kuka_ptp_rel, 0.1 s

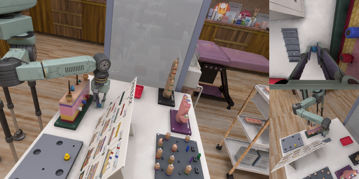R joints 62 100 -84 103 -79 93 127, 714 -83 19, 0 0 -100, -100 -9 0, 17. Torso joints 554. Camera 986 -801 622, -12 84 -53, 96 23 14

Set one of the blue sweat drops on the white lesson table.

GRIP(32.0)
